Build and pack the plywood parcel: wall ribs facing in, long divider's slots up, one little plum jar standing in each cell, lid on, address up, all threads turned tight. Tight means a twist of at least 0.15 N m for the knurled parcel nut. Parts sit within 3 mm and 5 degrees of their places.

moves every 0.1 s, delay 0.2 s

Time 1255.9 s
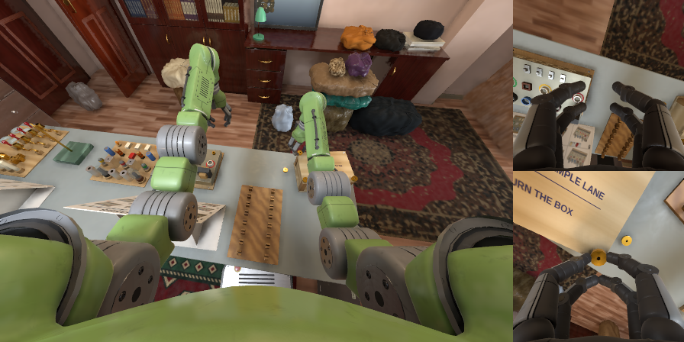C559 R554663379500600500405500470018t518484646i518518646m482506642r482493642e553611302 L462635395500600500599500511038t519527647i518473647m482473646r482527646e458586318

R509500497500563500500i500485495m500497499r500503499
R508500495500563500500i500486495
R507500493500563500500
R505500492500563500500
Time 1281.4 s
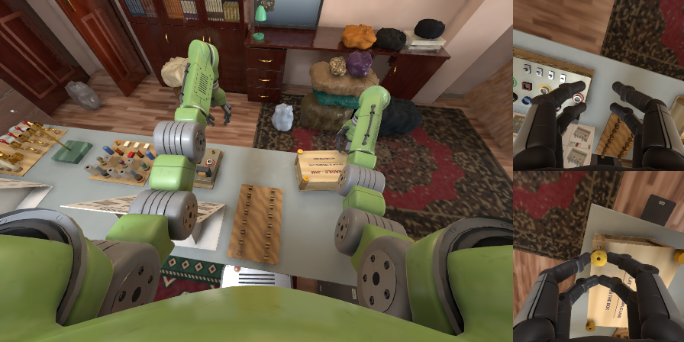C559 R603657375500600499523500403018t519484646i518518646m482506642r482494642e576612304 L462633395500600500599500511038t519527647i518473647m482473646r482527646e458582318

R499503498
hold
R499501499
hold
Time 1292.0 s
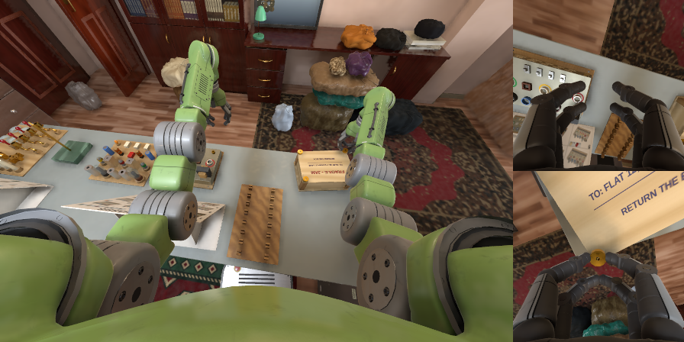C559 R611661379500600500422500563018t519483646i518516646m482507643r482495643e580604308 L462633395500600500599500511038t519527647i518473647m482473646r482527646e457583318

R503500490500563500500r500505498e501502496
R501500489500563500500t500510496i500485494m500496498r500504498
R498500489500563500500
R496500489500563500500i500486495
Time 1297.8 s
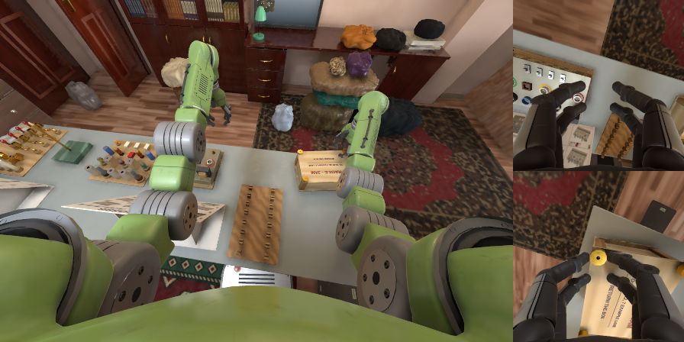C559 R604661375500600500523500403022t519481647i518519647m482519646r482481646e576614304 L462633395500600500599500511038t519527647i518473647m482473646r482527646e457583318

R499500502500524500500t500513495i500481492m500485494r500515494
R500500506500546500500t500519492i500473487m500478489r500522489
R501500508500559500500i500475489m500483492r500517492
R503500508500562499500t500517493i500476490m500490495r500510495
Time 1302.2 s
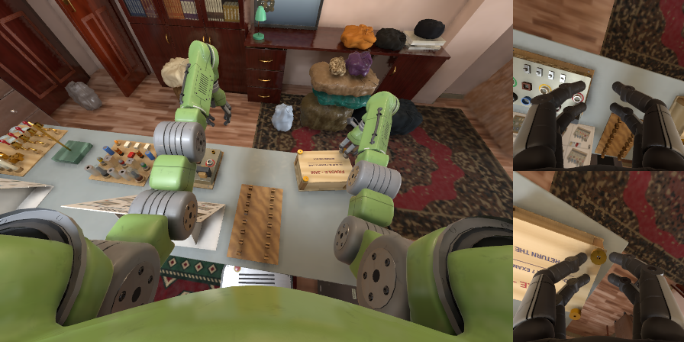C559 R610660372500600500587500550031t519476647i518523646m482522646r482478646e578603301 L462633395500600500599500511038t519527647i518473647m482473646r482527646e457583318

R503500506501442500500
R501500507501442500500
R499500508500441500500
R498500508500441500500
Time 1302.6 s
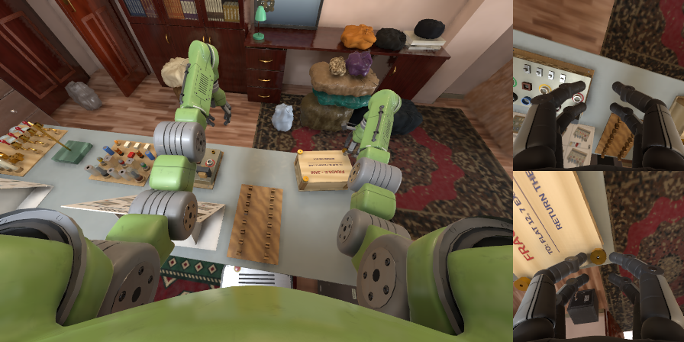C559 R612660375500600500512500599031t519476647i518523646m482523647r482477647e580603304 L462633395500600500599500511038t519527647i518473647m482473646r482527646e457583318

R496500507500442500500
R494500506501441500500
R493500505501442500500
R492499503501442500500
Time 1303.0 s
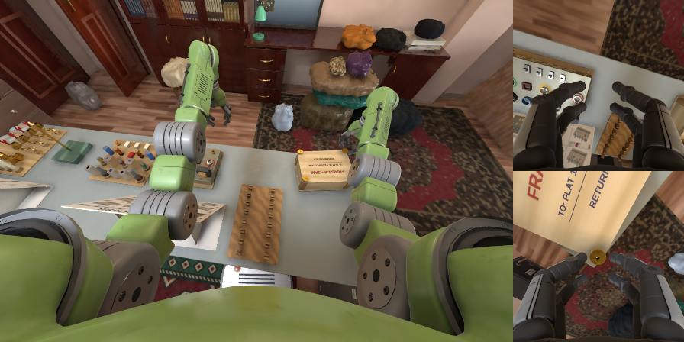C559 R612660378500600499442500582031t519476647i518523646m482523647r482477647e581603307 L462633395500600500599500511038t519527647i518473647m482473646r482527646e457583318

R491500502500442500500
R490500500500441500500
R490500499500441499500
R490500496500441499500
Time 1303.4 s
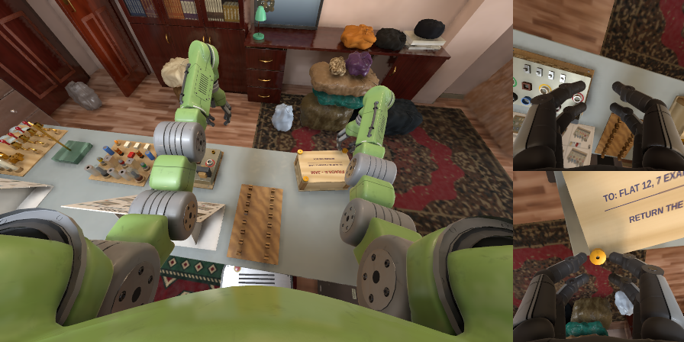C559 R608659380499600500400499502031t519476647i518523646m482523647r482477647e579604309 L462633395500600500599500511038t519527647i518473647m482473646r482527646e457583318

R491500495500442500500
R492500493500442501500
R494501492500442500500
R495502491501441500500
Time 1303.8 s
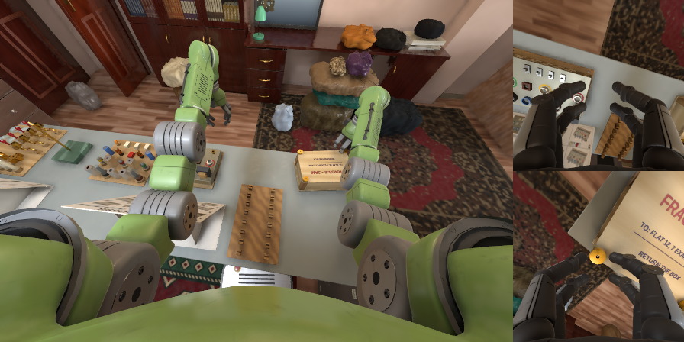C559 R605660379500600500424500435031t519476647i518523646m482523647r482477647e578607308 L462633395500600500599500511038t519527647i518473647m482473646r482527646e458583318

R496505490500445500500
R498504493500465500500
R499502497500486500500
hold
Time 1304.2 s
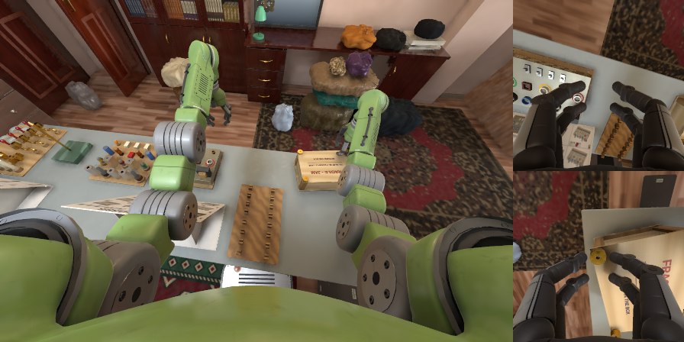C559 R603661376500600500496500400031t519476647i518523646m482523647r482477647e576613304 L462633395500600500599500511038t519527647i518473647m482473646r482527646e457583318

hold
hold
R499500499500501500500t500506500i500496501m500495500r500505500
R499500499500502500500
Rt500506500i500495500m500494500r500505500
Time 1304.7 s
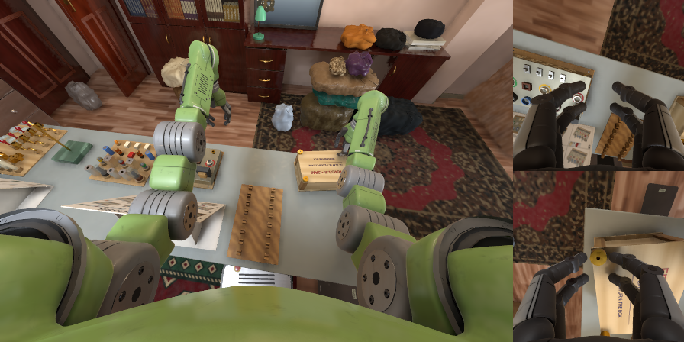C559 R604661376500600500498500400031t519477647i518523646m482523647r482477647e576613304 L462633395500600500599500511038t519527647i518473647m482473646r482527646e457583318

Rt500505500i500494500m500494500r500505500
Rt500504499i500496499m500497499r500503499
R500500499500504500500t500509496i500488496m500490496r500510496
R500500502500523500500t500514494i500481492m500484493r500516493
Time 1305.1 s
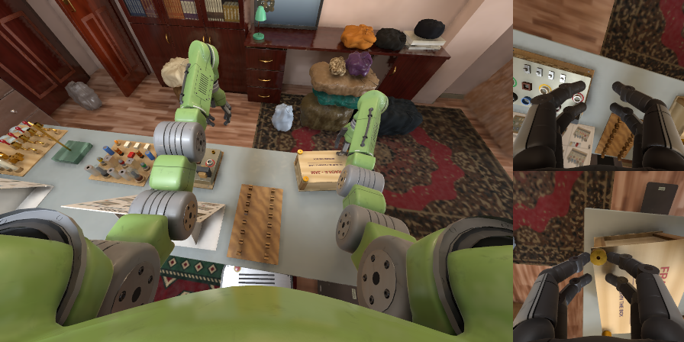C559 R603661376500600500496500400021t519482648i518519647m482516647r482483647e576613305 L462633395500600500599500511038t519527647i518473647m482473646r482527646e457583318

R502500505500545500500t500512495i500484493m500488495r500513495
R503500506500558500500t500513495i500483493m500493497
R505499506500562500500t500512496i500485495m500497499r500504499
R506499505500562499500t500511496i500486495r500503499
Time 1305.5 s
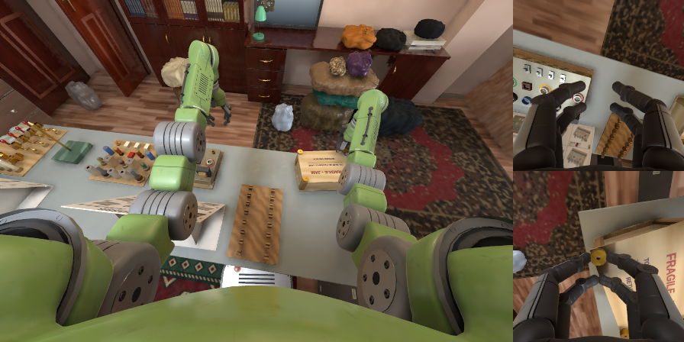C559 R604661378500600500466500406018t518484647i518517646m482506642r482494642e577611306 L462633395500600500599500511038t519527647i518473647m482473646r482527646e457583318

R507500503500562499500i500487495m500498499r500502499
R508500501500562500500t500510497i500488496m500499500r500501500
R508499499500562500500t500509497i500489496m500500501r500500501
R508500496500562500500e505492502
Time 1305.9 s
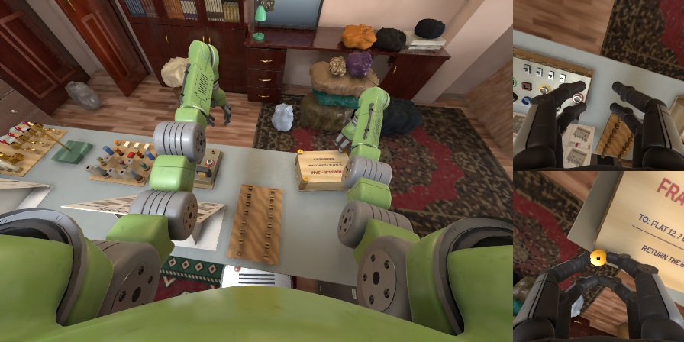C559 R607661380500600500406500467018t518483647i518517646m482506643r482493643e578605308 L462633395500600500599500511038t519527647i518473647m482473646r482527646e457583318

R507500495500562500500t500508497i500490497m500501500r500499500e504496500
R506500493500562500500t500507497i500492497m500502500r500498500
R505500492500562500500i500493498r500497501
R503500490500562500500t501507498m500502501
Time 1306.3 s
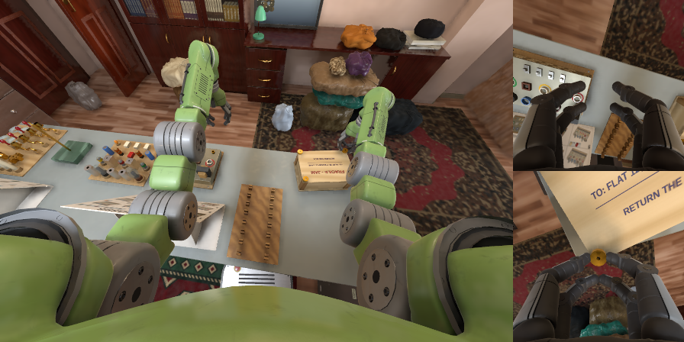C559 R611661379500600500420500561019t518483647i518517647m482508644r482492644e580602308 L462633395500600500599500511038t519527647i518473647m482473646r482527646e457582318

R501499490500562500500t501509497i499491497m500499500r500501500
R499500490500562500500i499489496m500497499r500503499
R497500490500562500500i499489496m500498499
R495500490500562500500i499490497r500501499
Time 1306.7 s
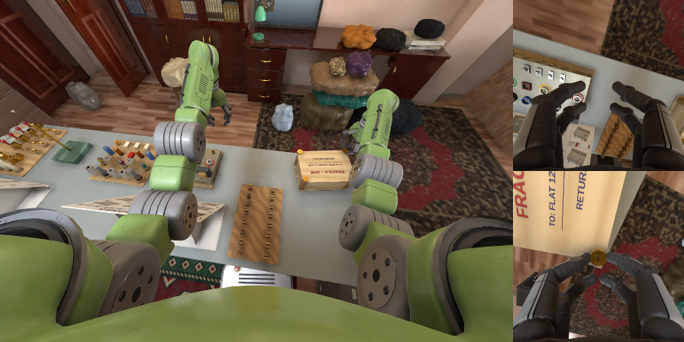C559 R612661377500600500485500599019t518483647i518518647m482509644r482490645e581601306 L462633395500600500599500511038t519527647i518473647m482473646r482527646e457583318

R493500491500561500500t500508497i499491497m500501500r500499500
R492500493500562500500i499491497e495496497
R491500495500562500500i499491497
R490500497500562500500i499491497e495498499
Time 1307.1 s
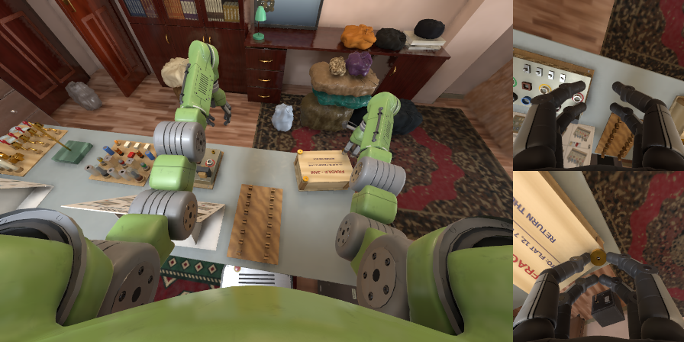C559 R611661373500600500574500567019t518483647i518518647m482508643r482492644e579600301 L462633395500600500599500511038t519527647i518473647m482473646r482527646e457582318

R489500498500562500500i499490497e495498501
R490500500500562500500i499490497r500501500e496500503
R490500503500562500500i499489496m500499500e497497505
R491500504500562500500i499489496e497496507
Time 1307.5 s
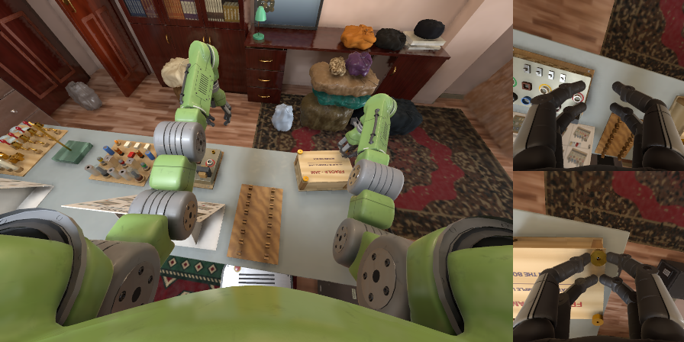C559 R607661372500600500599500485019t518483647i518518647m482508644r482491644e577600300 L462633395500600500599500511038t519527647i518473647m482473646r482527646e457583318

R493499505500558500500i499489496e498495508
R496500503500538500500i499489497e499496507
Ri499490497m500501500r500499500e500497504
Ri499490497
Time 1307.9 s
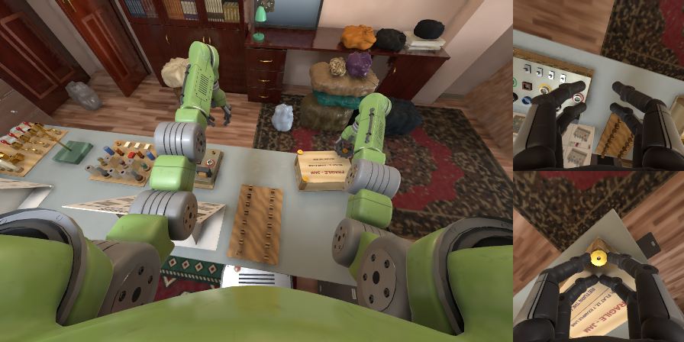C559 R604661374500600500556500417019t518484647i518518647m482508644r482492644e576599302 L462633395500600500599500511038t519527647i518473647m482473646r482527646e457583318

Rt501507498i499490497
Ri498490497
Ri498490496
Rt500504499i499495498
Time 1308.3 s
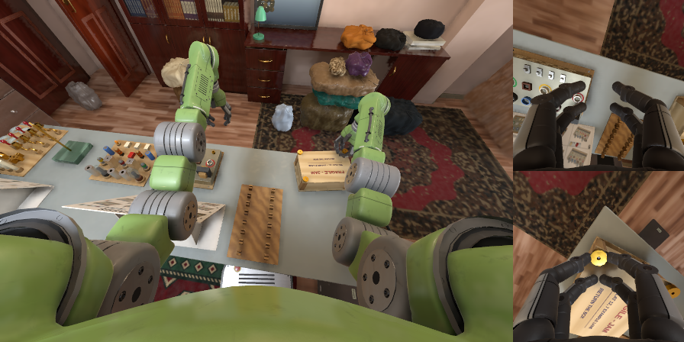C559 R604661374500600500551500414019t518484647i518518647m482508644r482491644e576599301 L462633395500600500599500511038t519527647i518473647m482473646r482527646e458583318

R500500498500498500500t499500500i500500501
R500499498500494500500t500499500i500501500m500501500r500499500
R500499497500489500500t500498499i500502500m500502500r500498500
R502498496500477500500t500498499i500502499m500503500r500497500
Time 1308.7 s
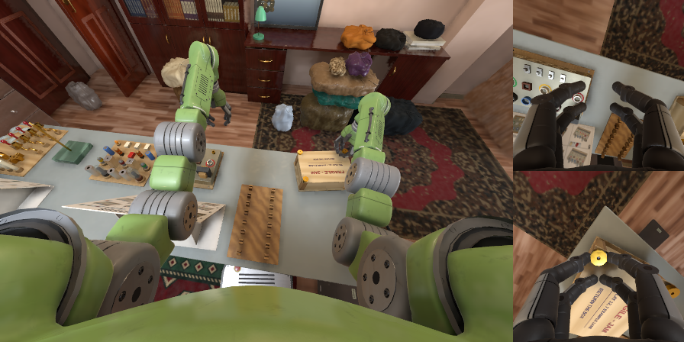C559 R604661374500600500553500415021t518482648i518519647m482509644r482491644e576599301 L462633395500600500599500511038t519527647i518473647m482473646r482527646e458583318

R504497494500459500500t500497499i500503499m500504500r500496500
R506497494500446500500t500495500i500505500m500509502r500491502
R507499495500442500500i500503500m500510502r500490502
R508500498501441500500t500498500i500501500m500509502r500491502e505508503 Le500496502
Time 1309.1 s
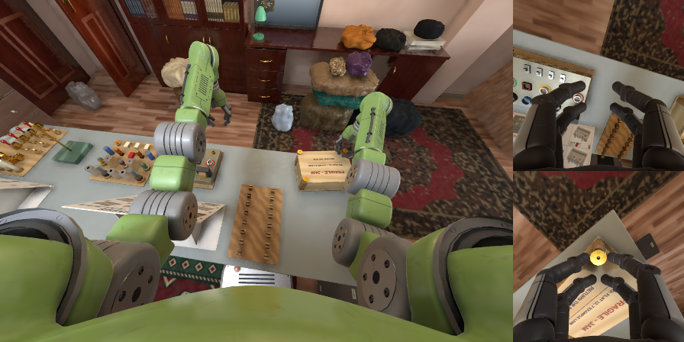C559 R605661373500600500577500437026t518480647i518521647m482511644r482489644e576601301 L462633395500600500599500511038t519527647i518473647m482473646r482527646e457583318

R508500499501441500500
R508500500500442500500m500503501r500497501
R508499502500441500500m500502501
R506501504500441500500
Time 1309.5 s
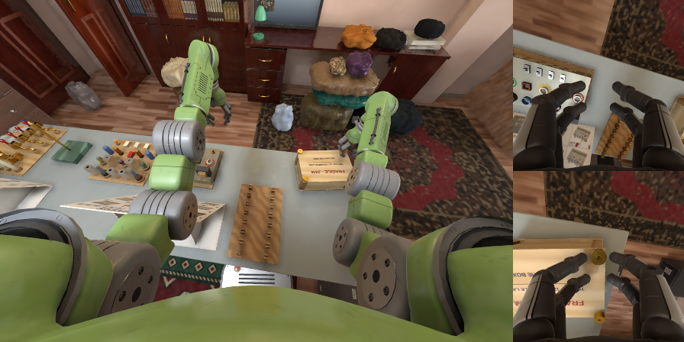C559 R609659372500600500597500525032t518476647i518524647m482522646r482478646e578603301 L462632395500600500599500511038t519527647i518473647m482473646r482527646e457581318

R505500506500441500500r500499500
R503500506500441500500
R502500507501441500500
R500500507501441500500
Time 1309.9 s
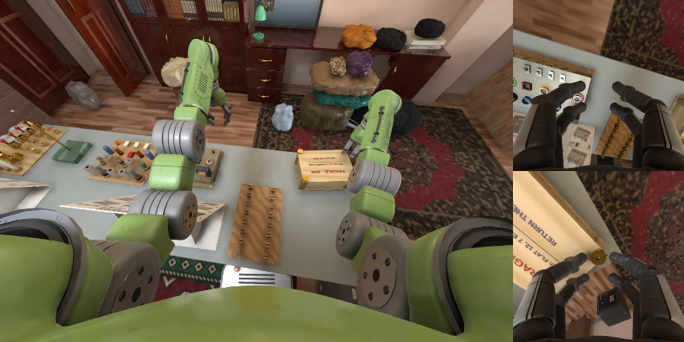C559 R612659374500600500555500583032t518476647i518524647m482523647r482477647e580603303 L462632395500600500599500511038t519527647i518473647m482473646r482527646e457581318

R499499508501442499500
R496500507500442499500
R494500507500441500500
R493500505500441500500
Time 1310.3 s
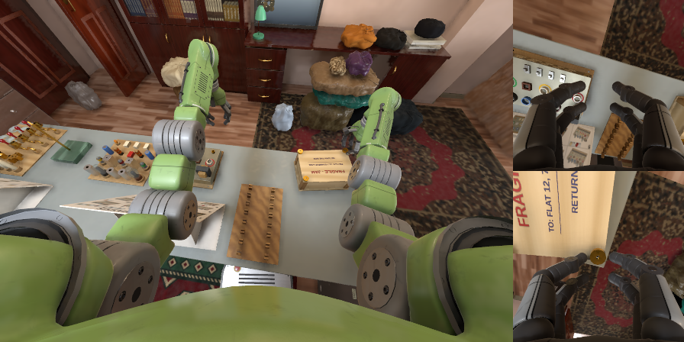C559 R612659378500600500465500594032t518476647i518524647m482523647r482476646e581603307 L462632395500600500599500511038t519527647i518473647m482473646r482527646e457581318

R492500504501441500500
R491500502500441500500
R490500500500441500500
R490500499500442500500
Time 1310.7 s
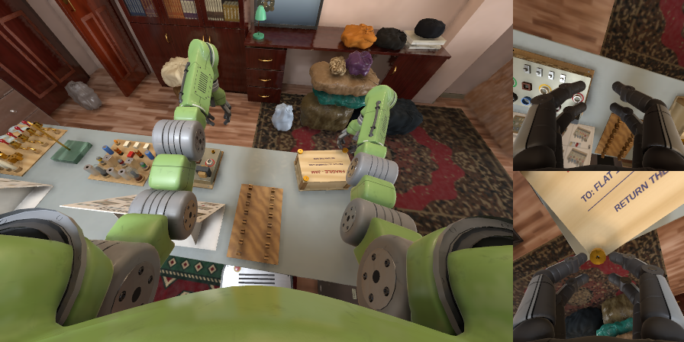C559 R610659380500600500407500536032t518476647i518524647m482523647r482476646e580604309 L462632395500600500599500511038t519527647i518473647m482473646r482527646e457581318

R490501497500442500500
R491500495501441500500
R492500493500441500500
R493501492500441500500
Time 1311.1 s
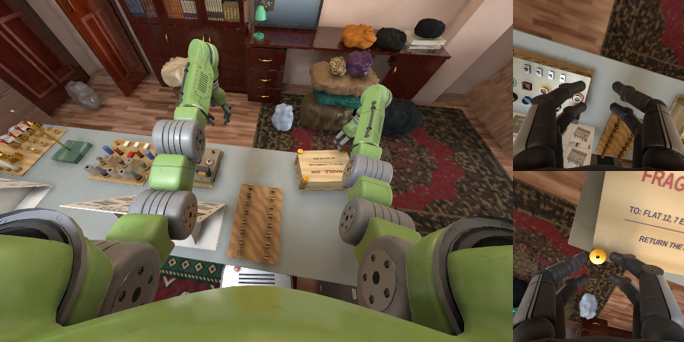C559 R606659380500600500406500465032t518476647i518524647m482523647r482476646e578606308 L462632395500600500599500511038t519527647i518473647m482473646r482527646e457581318

R495503491500442500500
R496505492500454500500
R498503495500476500500
R499501498500493500500
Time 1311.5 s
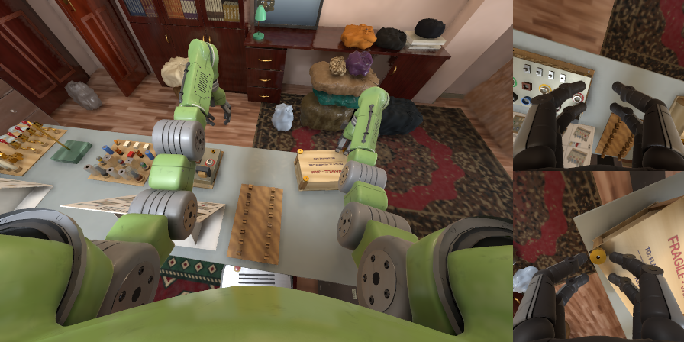C559 R604659378500600500464500407032t518476647i518524647m482523647r482476646e577611306 L462632395500600500599500511038t519527647i518473647m482473646r482527646e457581318

hold
hold
hold
R499499499500501500500t500505500i500495500m500495500r500505500
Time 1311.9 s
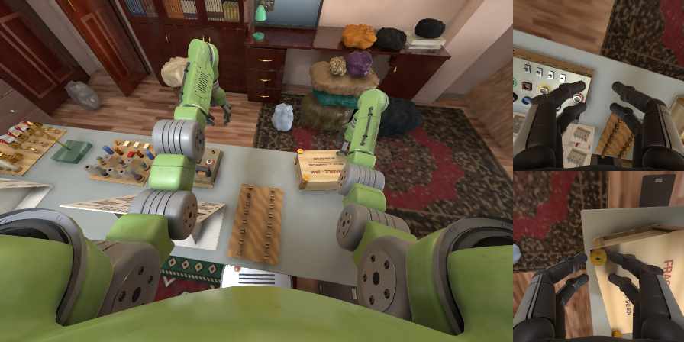C559 R604660377500600500484500401032t518476647i518524647m482523647r482476646e576612305 L462632395500600500599500511038t519527647i518473647m482473646r482527646e457581318

R499499499500502500500
Rt500505500i500495500m500495500r500505500
Rt500505500i500495500m500495500r500505500
Rt500501500i500495500m500495500r500505500
Rt500499500i500499500m500495500r500505500
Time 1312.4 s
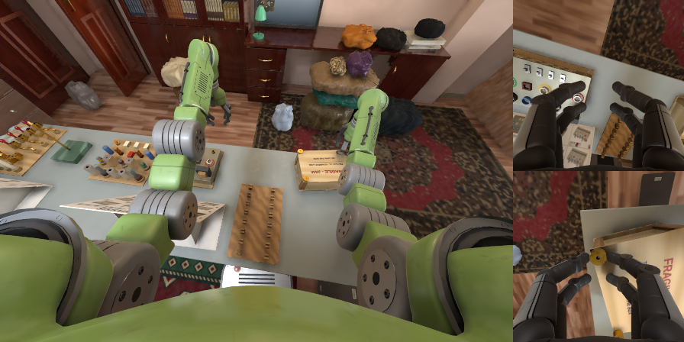C559 R604660377500600500483500402022t518481647i518519647m482518647r482481647e576612305 L462632395500600500599500511038t519527647i518473647m482473646r482527646e457581318

Rm500495500r500505500
R500501499i500500499m500495500r500505500
Rt500506498i500491497m500494497r500506497
R500500500501504500500t500515494i500478491m500482491r500517491
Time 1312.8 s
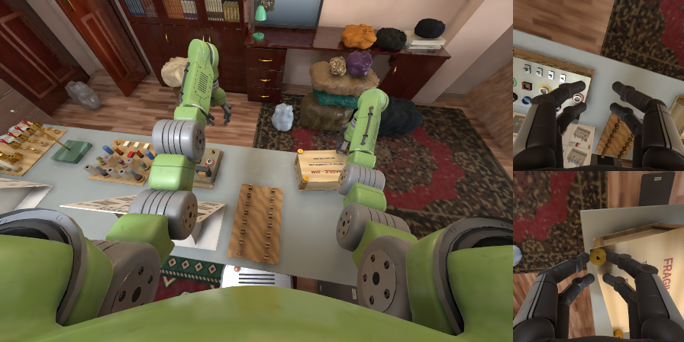C559 R604660377500600500483500402022t518480647i518519647m482512647r482487647e576612305 L462632395500600500599500511038t519527647i518473647m482473646r482527646e458581318

R500500502501523500500t500523490i500468484m500473484r500526485
R502499505500543500500t500523489i500466481m500475484r500525485
R504499506500555500500t500523489i500466482m500476485
R505500506500558500500
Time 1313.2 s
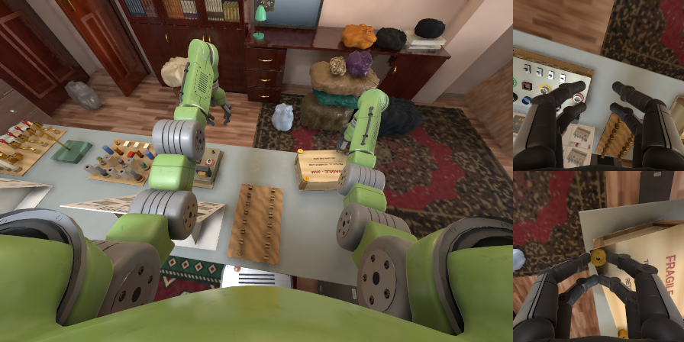C559 R604660378500600500462500407017t518483646i518516646m482505643r482494643e577610306 L462632395500600500599500511038t519527647i518473647m482473646r482527646e457581318

R507499504500559500500
R508499503500560500500
R508500501500559499500
R508499499500559499500
